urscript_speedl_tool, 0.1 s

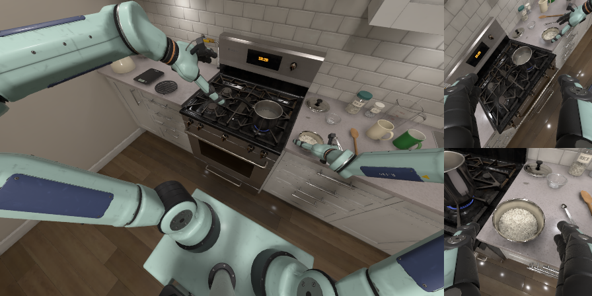R 482 625 462, 19 63 76, 97 0 -24, 152, tips 0 -90 177, 15 89 179, -15 89 179. L -24 292 518, 62 64 46, 23 42 -88, 152, tips 0 92 177, 15 -91 178, -15 -91 178. Camera 706, 0 82 58, 100 0 0

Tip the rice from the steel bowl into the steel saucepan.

speedl(in_tool([0.003, 0.003, 0.125, 0.00, 0.00, 0.00]), a=5) # right
rq_move(13) # right
set_thumb([0.000, 0.034, -0.004]) # right
set_index([0.000, -0.028, -0.004]) # right
set_middle([0.000, -0.028, -0.004]) # right
speedl(in_tool([0.000, 0.000, 0.000, 0.00, 0.00, 0.00]), a=5) # left
rq_move(0) # left
set_thumb([0.000, 0.000, 0.000]) # left
set_index([0.000, 0.000, 0.000]) # left
set_middle([0.000, 0.000, 0.000]) # left
